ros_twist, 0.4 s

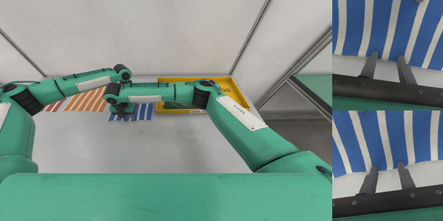R 489 219 825, 8 1 -100, 2 -100 0, 39. L 602 219 824, -9 -1 -100, -3 100 0, 39. Base. Head 0 52. Camera 131 2 1355, 61 0 -79, 0 -100 0

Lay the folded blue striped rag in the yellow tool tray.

right_twist: {linear: {x: 0.001, y: 0.003, z: -0.022}, angular: {x: 0.00, y: 0.00, z: 0.00}}
right_gripper: {position: 0.039}
left_twist: {linear: {x: -0.001, y: -0.001, z: -0.019}, angular: {x: 0.00, y: 0.00, z: 0.00}}
left_gripper: {position: 0.039}
cmd_vel: {linear: {x: 0.000, y: 0.000}, angular: {z: 0.000}}
head: {pan: 0.00, tilt: 0.00}
